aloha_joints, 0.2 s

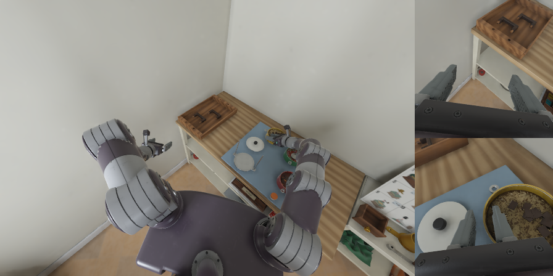R joints 21 87 2 49 80 44 57, 686 -260 868, 60 51 -62, 64 -77 -1, 32. L joints 53 -13 86 90 -65 -42 -161, 380 388 987, 78 3 -62, 3 -100 -1, 94. Torso joints 784. Base. Camera 13 18 1650, 57 15 -81, 26 -97 0
[0.929, -0.218, 1.492, 1.570, -1.126, -0.738, -2.813, 1.00, 0.360, 1.512, 0.036, 0.863, 1.389, 0.777, 0.995, 0.34, 0.784, 0.000, 0.000, 0.000]

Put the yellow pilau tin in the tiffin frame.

[0.929, -0.217, 1.492, 1.569, -1.126, -0.738, -2.812, 1.00, 0.359, 1.514, 0.035, 0.861, 1.386, 0.776, 0.998, 0.00, 0.784, 0.000, 0.000, 0.000]
